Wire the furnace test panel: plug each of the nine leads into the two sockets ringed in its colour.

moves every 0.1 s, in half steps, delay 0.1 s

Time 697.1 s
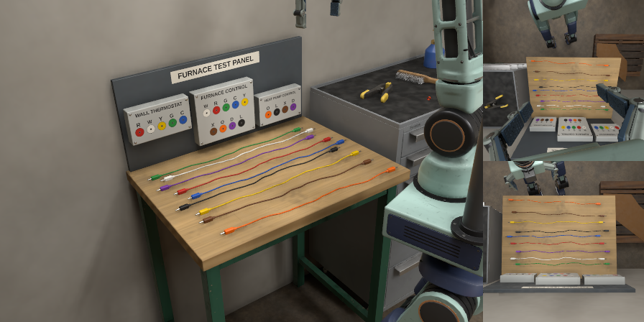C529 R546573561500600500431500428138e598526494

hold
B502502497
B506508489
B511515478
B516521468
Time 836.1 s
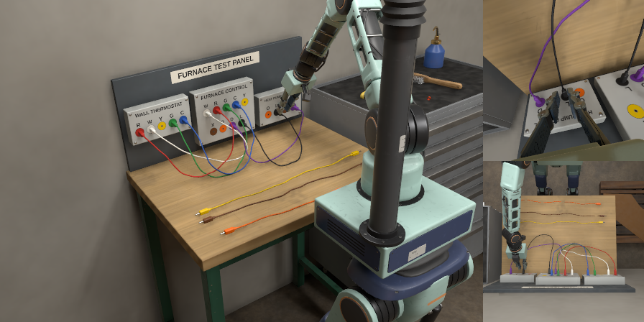C529 R533667649473582551411500453021e567552546

R540492456500536500500
R542502460498536499500
R540504464498534499500
R540506464498536499500
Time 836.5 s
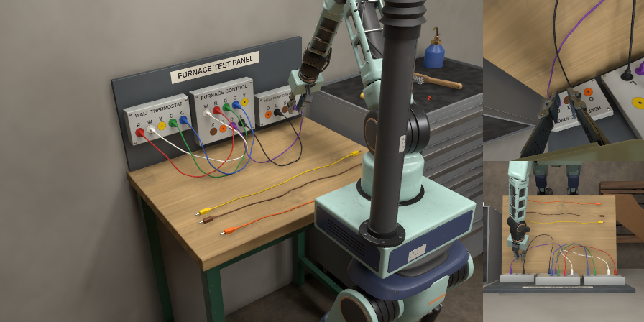C529 R542665639487582556402500478021e559546537

R540506464498536499500
R537504466499536497500
R538506467499536497500
R537506466500536500500
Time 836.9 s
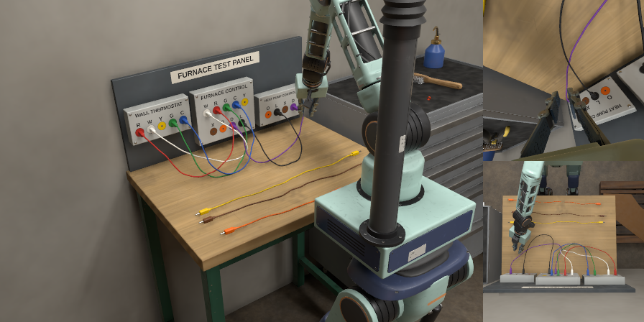C529 R550666631503582557400500505021e544545530

R538506467500536500500
R539508465498536499500
R537508466499536497500e404542466
R537508466499536497500e407550468
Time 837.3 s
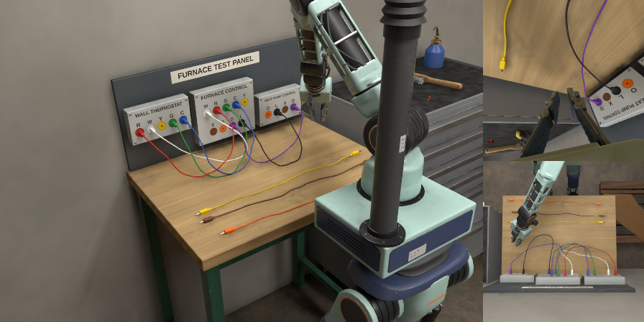C529 R559667624518582554405499532021e528550523

R536508468499536497500e419552472
R539510465498536499500e427556477
R539512465500536500500
R539514465501536498500
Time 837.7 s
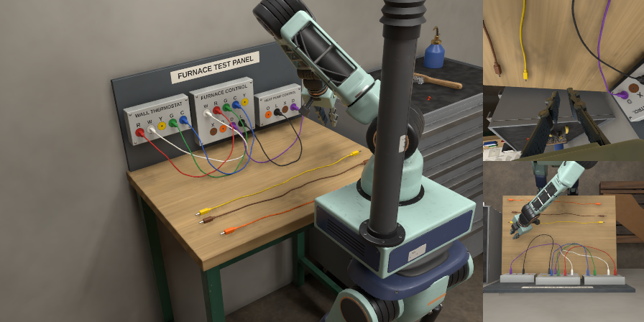C529 R567669616532582547418500557021e513561518

R539516463499536497500
R539522463498536499500
R540526464500534500500
R538530464500532500500
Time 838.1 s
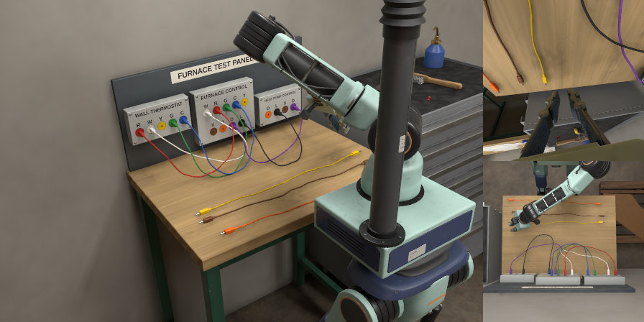C529 R576673608544582537436500577021e504574517

R530530469500524500500
R521524480498516499500
R510512492
hold
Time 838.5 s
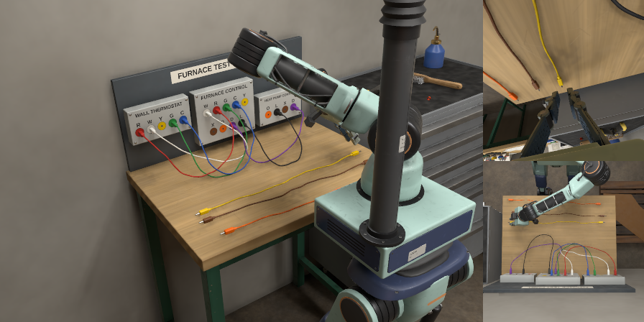C529 R581678602549582529449500586021e501580519

hold
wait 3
R500498500
hold
hold
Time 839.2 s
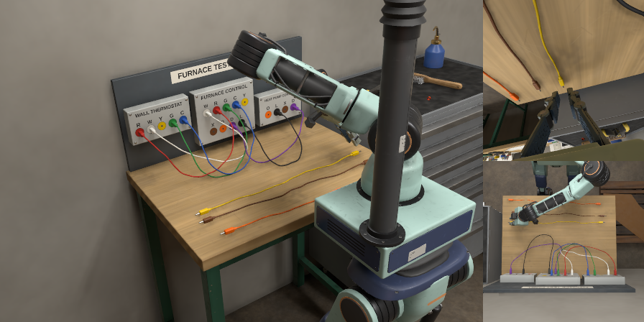C529 R581678602549582529449500586021e501580519

hold
R500518500
R500538500
R502546501500498500500
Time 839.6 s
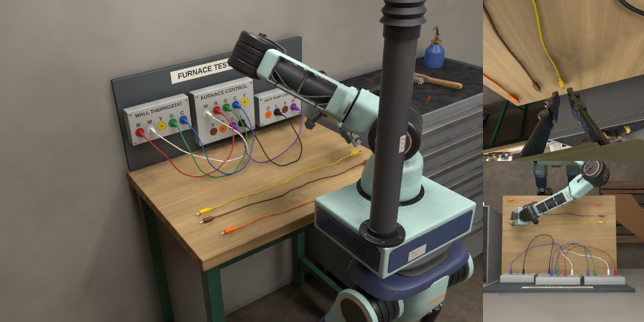C529 R581682602549582529449500586021e501581520

R500542500
R500532500
R500524500
R500512500
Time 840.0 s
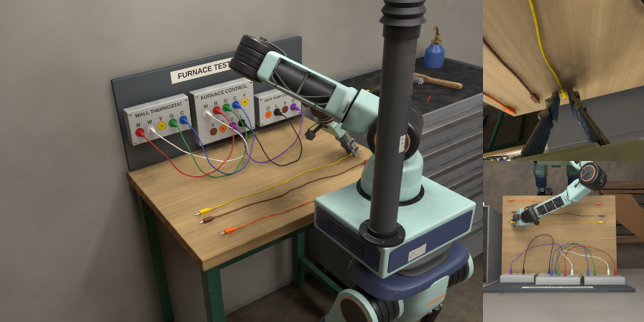C529 R582690602549582529448500586021e502584523

R498506499
hold
hold
R498506499500500500490
R498506499500500500490
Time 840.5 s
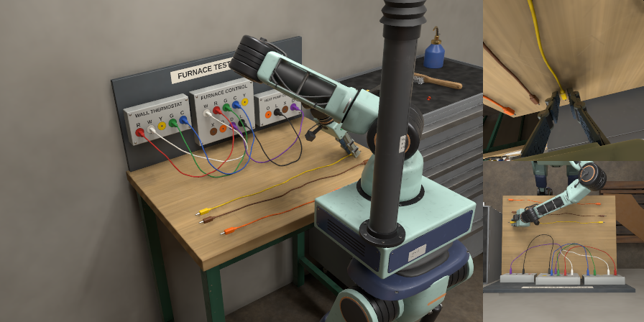C529 R582690602549582530448500586021e502584523

R498506499499500502490
R499506502499500502485
hold
hold
